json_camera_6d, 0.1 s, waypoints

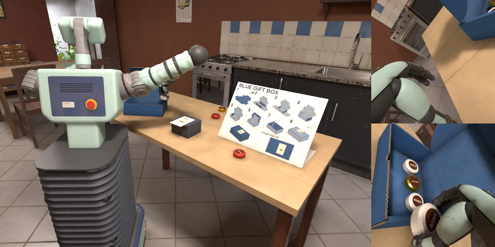R -132 -168 1420, 6 86 50, -64 -35 68, 50, tips 13 8 105, 18 70 105, 3 70 105. L -570 -219 1517, -7 87 49, -60 36 -72, 75, tips 13 4 104, 18 -83 105, 3 -83 105. Base. Camera 545, 1 -91 -41
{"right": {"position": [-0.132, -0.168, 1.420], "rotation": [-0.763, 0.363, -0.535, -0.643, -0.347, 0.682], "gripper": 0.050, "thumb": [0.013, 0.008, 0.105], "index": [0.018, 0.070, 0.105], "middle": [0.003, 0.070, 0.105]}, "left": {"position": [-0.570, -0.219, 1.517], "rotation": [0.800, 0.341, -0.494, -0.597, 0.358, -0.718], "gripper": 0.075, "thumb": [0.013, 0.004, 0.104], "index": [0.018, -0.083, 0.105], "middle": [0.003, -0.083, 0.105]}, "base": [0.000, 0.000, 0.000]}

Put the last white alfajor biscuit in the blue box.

{"right": {"position": [-0.252, -0.174, 1.436], "rotation": [-0.780, 0.350, -0.519, -0.624, -0.358, 0.695], "gripper": 0.035, "thumb": [0.014, 0.025, 0.103], "index": [0.018, 0.058, 0.104], "middle": [0.004, 0.064, 0.104]}, "left": {"position": [-0.571, -0.219, 1.518], "rotation": [0.800, 0.341, -0.494, -0.597, 0.360, -0.717], "gripper": 0.076, "thumb": [0.013, 0.005, 0.104], "index": [0.018, -0.083, 0.105], "middle": [0.003, -0.084, 0.105]}, "base": [0.000, 0.000, 0.000]}
